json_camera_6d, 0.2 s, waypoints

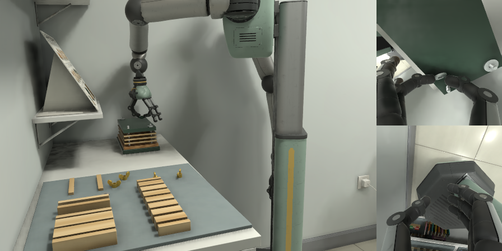R 443 379 1648, 2 98 21, 56 16 -81, 31, tips 0 -25 145, 23 23 146, 0 24 147, -23 23 146. L -207 -36 1491, 4 98 21, -92 -5 38, 15, tips 0 19 129, 23 -78 145, 0 -14 130, -23 -78 145. Base. Camera 1236, -3 -98 -21
{"right": {"position": [0.443, 0.379, 1.648], "rotation": [0.827, -0.132, 0.547, 0.563, 0.164, -0.810], "gripper": 0.031, "thumb": [0.000, -0.025, 0.145], "index": [0.023, 0.023, 0.146], "middle": [0.000, 0.024, 0.147], "ring": [-0.023, 0.023, 0.146]}, "left": {"position": [-0.207, -0.036, 1.491], "rotation": [-0.379, 0.209, -0.901, -0.924, -0.046, 0.379], "gripper": 0.015, "thumb": [0.000, 0.019, 0.129], "index": [0.023, -0.078, 0.145], "middle": [0.000, -0.014, 0.130], "ring": [-0.023, -0.078, 0.145]}, "base": [0.000, 0.000, 0.000]}

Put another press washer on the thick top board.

{"right": {"position": [0.443, 0.379, 1.648], "rotation": [0.827, -0.131, 0.547, 0.563, 0.163, -0.811], "gripper": 0.030, "thumb": [0.000, -0.026, 0.145], "index": [0.023, 0.023, 0.147], "middle": [0.000, 0.023, 0.146], "ring": [-0.023, 0.024, 0.146]}, "left": {"position": [-0.207, -0.032, 1.491], "rotation": [-0.380, 0.210, -0.901, -0.924, -0.046, 0.379], "gripper": 0.002, "thumb": [0.000, 0.013, 0.126], "index": [0.023, -0.078, 0.145], "middle": [0.000, -0.007, 0.126], "ring": [-0.023, -0.079, 0.145]}, "base": [0.000, 0.000, 0.000]}
